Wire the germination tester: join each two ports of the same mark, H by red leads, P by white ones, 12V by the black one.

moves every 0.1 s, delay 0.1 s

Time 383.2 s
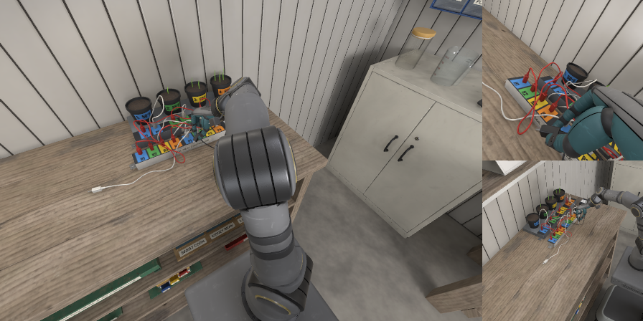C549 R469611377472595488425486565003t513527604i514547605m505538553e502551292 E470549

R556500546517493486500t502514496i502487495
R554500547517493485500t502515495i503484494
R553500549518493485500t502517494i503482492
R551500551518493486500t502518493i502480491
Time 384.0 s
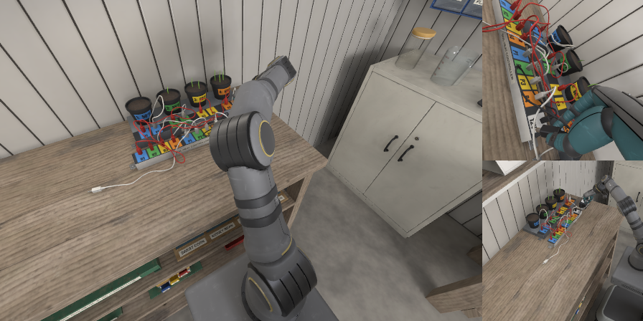C549 R503611408502597523412491547002t513528604i513547605m505538553e500562314 E470549

R525504560518493486500
R517508555518493487500
R509515543515494489500
R504523529512496492500
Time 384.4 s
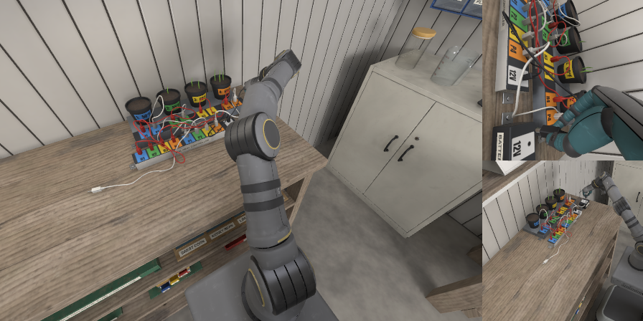C549 R513612427514590541408497538002t513528604i513547605m505538553e505572327 E470549

R501525517508497494500
R499522508
R499516503t501514495i503485494
Rt500509498i502490497
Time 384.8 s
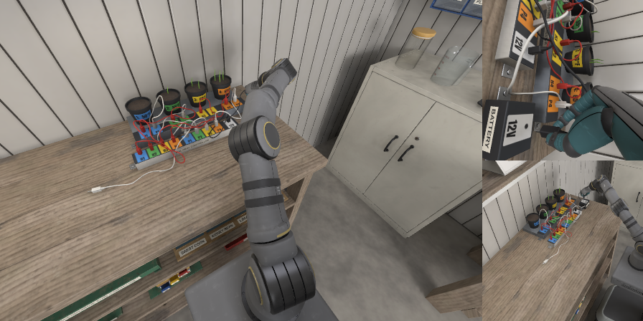C549 R514619435519584551406501534002t513528604i513547605m505538553e506577330 E470549

hold
Ri500489496
Rt501510497i501488496
hold
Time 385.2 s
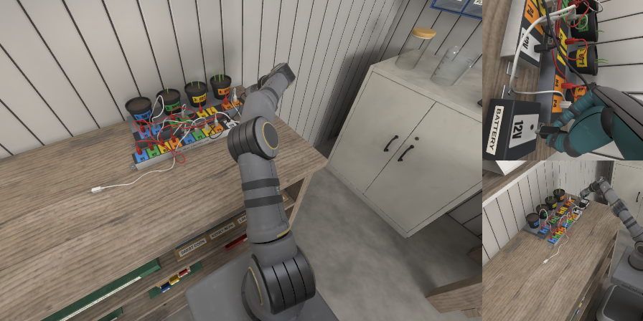C549 R514621435519583552406501534003t512527605i514547606m505538553e505577331 E470549

hold
R500500499498501502500
R500500497495501503500
R500500496493500505500
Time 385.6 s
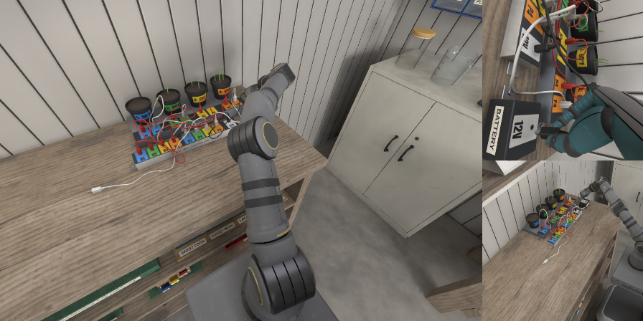C549 R514621435519584551406500534003t512527605i514547606m505538553e506577331 E470549

R500501497493500505500
R499504502494500504500
R498507506
R498508507
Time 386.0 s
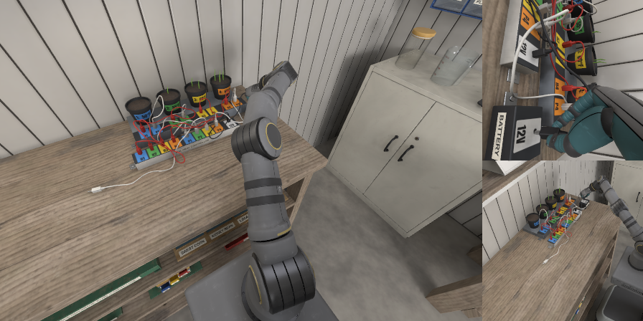C549 R514622434515588545406498534003t512527605i514547606m505538553e508579332 E470549

R499506504
R499504501
R500504499
Rt503513496i502486495
